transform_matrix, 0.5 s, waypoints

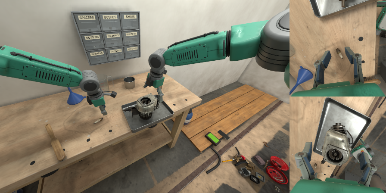R 593 -40 1054, 13 7 -99, -79 -60 -15, 116. L 535 241 983, 16 0 -99, -90 -41 -15, 42. Base. Head 0 40. Camera 125 7 1430, 76 0 -64, 0 -100 0
right matrix: 0.603 -0.787 0.135 0.593 -0.798 -0.598 0.074 -0.040 0.023 -0.152 -0.988 1.054; gripper: 0.116
left matrix: 0.407 -0.900 0.159 0.535 -0.911 -0.412 0.004 0.241 0.062 -0.146 -0.987 0.983; gripper: 0.042
base: 0.000 0.000 0.000
head: 0.000 0.699

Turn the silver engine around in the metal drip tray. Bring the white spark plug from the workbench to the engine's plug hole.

right matrix: 0.733 -0.680 -0.005 0.602 -0.680 -0.733 0.004 -0.019 -0.006 0.000 -1.000 1.054
left matrix: 0.496 -0.868 0.008 0.536 -0.868 -0.496 -0.011 0.288 0.013 -0.002 -1.000 0.969
base: 0.001 0.000 0.000
